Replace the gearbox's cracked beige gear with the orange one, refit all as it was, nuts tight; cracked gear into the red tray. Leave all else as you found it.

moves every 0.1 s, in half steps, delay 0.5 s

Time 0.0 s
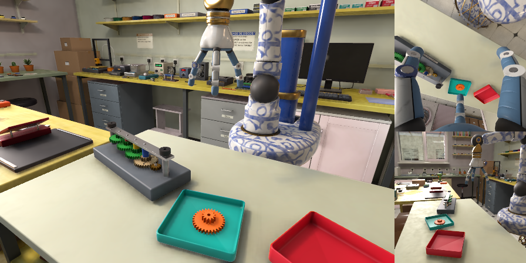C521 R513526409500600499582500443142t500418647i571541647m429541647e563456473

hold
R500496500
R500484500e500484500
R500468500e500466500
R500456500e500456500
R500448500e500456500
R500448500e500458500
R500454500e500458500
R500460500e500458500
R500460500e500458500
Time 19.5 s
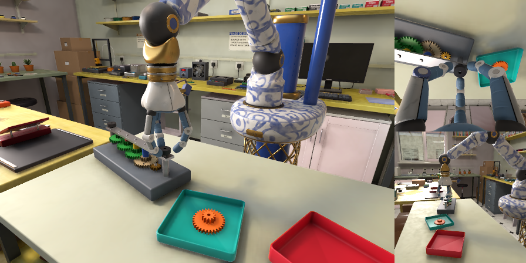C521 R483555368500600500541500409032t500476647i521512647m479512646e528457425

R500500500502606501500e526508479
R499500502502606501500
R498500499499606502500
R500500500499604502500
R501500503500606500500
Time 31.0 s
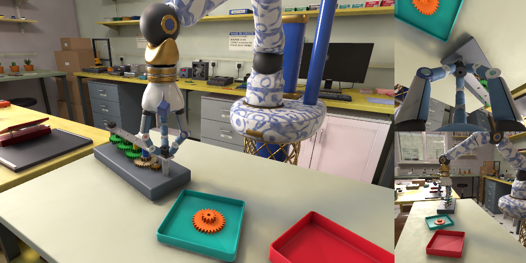C521 R483555368499600500403499526020t500482646i515510646m485509646e541460415

R503498499499394497500m517493491
R504498500499394497500
R504500501501392498500i486489492m517494492
R504498501500392500500
R503498502501394498500
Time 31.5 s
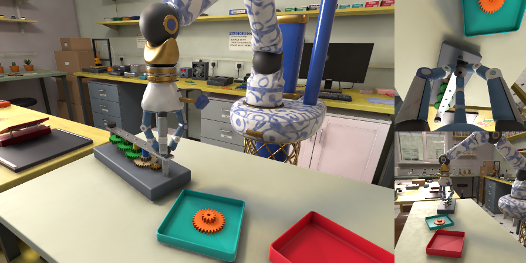C521 R483555367499600500426500433020t500482646i515510646m484508646e535457419

R503500502501394498500m518493491e483500511
R502500501501394498500
R503498502501394498500
R503498502499394497500
R502500501499392497500
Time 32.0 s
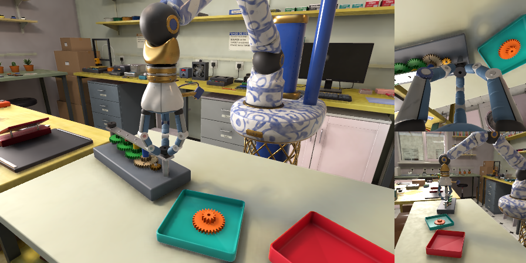C521 R483555367499600500516500401020t500482646i515510646m484509646e529457424

R501500503500394500500
R501498503500394500500
R501498503500394500500
R500498500500394500500t500512494m517494491
R500498500500394500500
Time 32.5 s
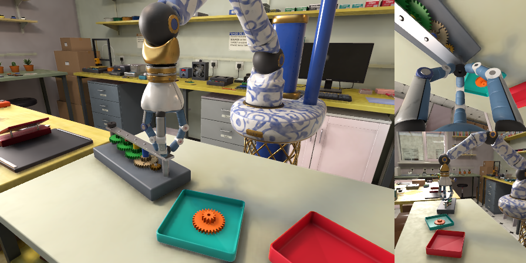C521 R483555367500600500592500460020t500481646i515510646m485509646e524457428

R500498500499400497500
R499498502499438497500
R500498500500478500500
hold
hold
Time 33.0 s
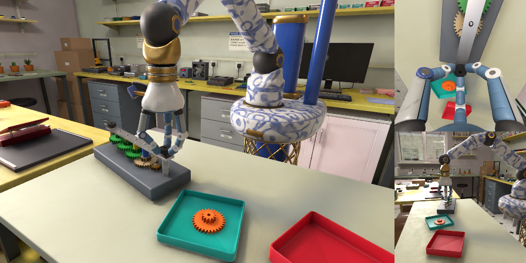C521 R483555367499600500583501556020t500481646i516510646m486509646e518458432

Rt500507497i490494495m510496495
R500496500500506500500t500502499i497498498m504499498
R500496500500522500500t500499500i501500500m499500500
R499498502500540500500t500499500i501500500m499500500
R499498502499568502500t500498500i501501500m498500500
R500500500500594500500t500498500i501502500m498501500
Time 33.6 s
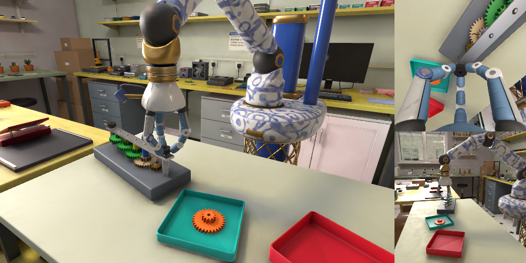C521 R483555367500600500557500582020t500482646i516510646m486510646e515459434

R502500501500606500500t500497500i502502500m498501500
R500500500500608500500t500498500m498501500
R500498500502610501500i502501500m497501500
R500500500502608501500m497501500
R500500500500608500500t500499500e527496480
